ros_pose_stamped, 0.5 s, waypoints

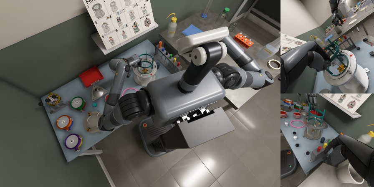R 387 -352 248, -20 15 -97, 73 68 -4, 3, tips 17 32 123, 25 61 125, 6 43 74, -13 40 67. L 451 61 241, 15 -34 -93, -34 86 -37, 0, tips 17 -41 122, 24 -52 125, 6 -54 123, -14 -43 57. Base. Camera -102 236 1043, 38 -12 -92, -34 -94 -2
right_pose: {position: {x: 0.3869, y: -0.3518, z: 0.2477}, orientation: {x: -0.401, y: -0.907, z: -0.031, w: 0.122}}
right_gripper: {position: 0.0034}
right_thumb: {thumb_x: 0.0167, thumb_y: 0.0322, thumb_z: 0.1235}
right_index: {index_x: 0.0247, index_y: 0.0608, index_z: 0.1249}
right_middle: {middle_x: 0.0056, middle_y: 0.0433, middle_z: 0.0745}
right_ring: {ring_x: -0.0131, ring_y: 0.0402, ring_z: 0.0668}
left_pose: {position: {x: 0.4507, y: 0.0608, z: 0.2406}, orientation: {x: -0.186, y: 0.965, z: -0.182, w: 0.041}}
left_gripper: {position: 0.0000}
left_thumb: {thumb_x: 0.0169, thumb_y: -0.0406, thumb_z: 0.1224}
left_index: {index_x: 0.0239, index_y: -0.0516, index_z: 0.1251}
left_middle: {middle_x: 0.0056, middle_y: -0.0535, middle_z: 0.1231}
left_ring: {ring_x: -0.0136, ring_y: -0.0429, ring_z: 0.0565}
base: {forward: 0.0000, left: 0.0000, turn_left: 0.000}

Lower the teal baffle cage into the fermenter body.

right_pose: {position: {x: 0.4032, y: -0.3364, z: 0.2527}, orientation: {x: -0.401, y: -0.908, z: -0.032, w: 0.120}}
right_gripper: {position: 0.0033}
right_thumb: {thumb_x: 0.0167, thumb_y: 0.0329, thumb_z: 0.1230}
right_index: {index_x: 0.0249, index_y: 0.0613, index_z: 0.1251}
right_middle: {middle_x: 0.0056, middle_y: 0.0436, middle_z: 0.0744}
right_ring: {ring_x: -0.0131, ring_y: 0.0402, ring_z: 0.0671}
left_pose: {position: {x: 0.4488, y: 0.0615, z: 0.2286}, orientation: {x: -0.187, y: 0.964, z: -0.186, w: 0.035}}
left_thumb: {thumb_x: 0.0254, thumb_y: -0.0806, thumb_z: 0.0974}
left_index: {index_x: 0.0218, index_y: -0.0225, index_z: 0.1082}
left_middle: {middle_x: 0.0056, middle_y: -0.0355, middle_z: 0.1121}
left_ring: {ring_x: -0.0134, ring_y: -0.0421, ring_z: 0.0564}
